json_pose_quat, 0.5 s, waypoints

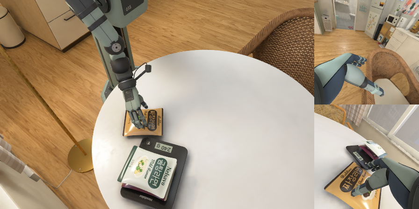R 496 -388 791, 33 14 -93, 60 -79 9, 76, tips 13 -3 105, 17 85 105, 3 87 106, -10 88 103. L 492 376 945, 84 -19 -51, -8 -97 23, 81, tips 13 10 103, 18 -89 104, 3 -89 105, -11 -90 102. Camera 846 -689 1449, -41 44 -80, 79 61 -7
{"right": {"position": [0.496, -0.388, 0.791], "rotation": [0.014, -0.929, -0.321, -0.183], "gripper": 0.076, "thumb": [0.013, -0.003, 0.105], "index": [0.017, 0.085, 0.105], "middle": [0.003, 0.087, 0.106], "ring": [-0.010, 0.088, 0.103]}, "left": {"position": [0.492, 0.376, 0.945], "rotation": [0.119, 0.867, 0.022, 0.483], "gripper": 0.081, "thumb": [0.013, 0.010, 0.103], "index": [0.018, -0.089, 0.104], "middle": [0.003, -0.089, 0.105], "ring": [-0.011, -0.090, 0.102]}}

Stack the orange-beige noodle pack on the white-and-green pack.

{"right": {"position": [0.476, -0.368, 0.803], "rotation": [-0.146, -0.936, -0.295, -0.121], "gripper": 0.070, "thumb": [0.013, 0.004, 0.106], "index": [0.018, 0.080, 0.107], "middle": [0.004, 0.084, 0.105], "ring": [-0.010, 0.082, 0.102]}, "left": {"position": [0.493, 0.377, 0.944], "rotation": [0.120, 0.867, 0.022, 0.483]}}
